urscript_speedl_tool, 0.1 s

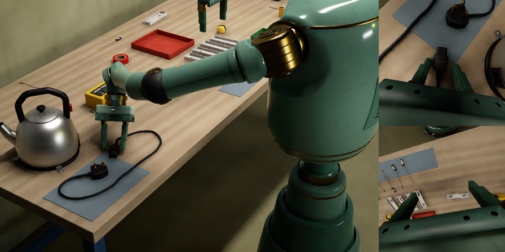R 60 741 1789, 0 100 0, -57 0 -82, 110. L -253 985 1437, -7 83 -55, -99 1 14, 48. Base. Camera 1006, -1 54 84, 100 2 0

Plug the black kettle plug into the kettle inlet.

speedl(in_tool([0.000, 0.000, 0.000, 0.00, 0.00, 0.00]), a=5) # right
rq_move(0) # right
speedl(in_tool([-0.002, -0.005, 0.006, 0.03, 0.24, -0.10]), a=5) # left
rq_move(144) # left
set_base([0.000, 0.000, 0.00])
